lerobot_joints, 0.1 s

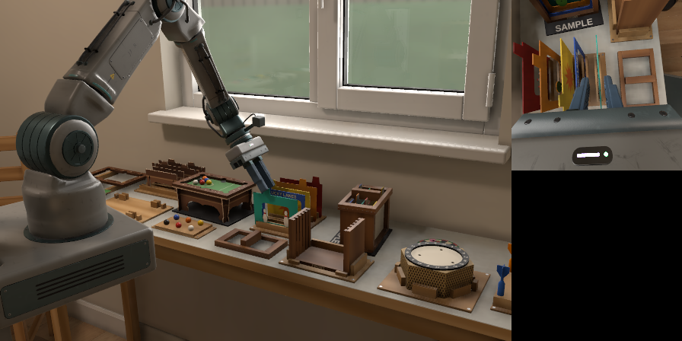R joints -13 43 3 105 125 -46 134, 580 14 124, 16 -54 -82, -96 -28 0, 22. Torso joints 535. Base. Camera -315 -993 578, 62 73 -29, 75 -66 -3
{"j1.pos": -13.3, "j2.pos": 43.1, "j3.pos": 2.8, "j4.pos": 105.3, "j5.pos": 124.9, "j6.pos": -46.3, "j7.pos": 134.0, "grip.pos": 20, "t1.pos": 535.0, "forward.pos": 0.0, "left.pos": 0.0, "turn_left.pos": 0.0}

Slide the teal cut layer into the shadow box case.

{"j1.pos": -13.4, "j2.pos": 43.8, "j3.pos": 2.5, "j4.pos": 105.4, "j5.pos": 124.3, "j6.pos": -45.6, "j7.pos": 134.7, "grip.pos": 20, "t1.pos": 535.0, "forward.pos": -0.1, "left.pos": 0.0, "turn_left.pos": 0.0}
